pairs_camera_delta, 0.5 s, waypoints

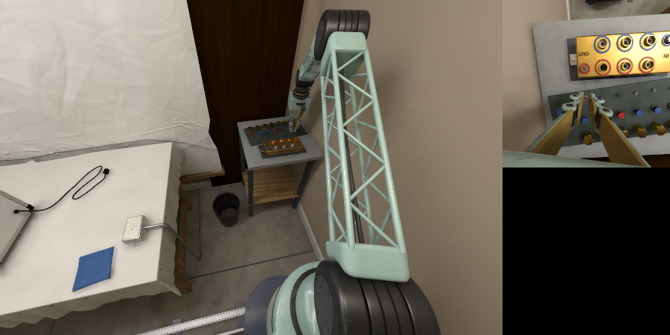R 286 -268 1242, 0 63 78, -100 0 0, 14. Camera 859, 0 -64 -77

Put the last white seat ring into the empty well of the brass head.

position x=-29 y=+52 z=-61 rotation rx=-0.9 ry=-0.3 rz=-0.6 grip=-4
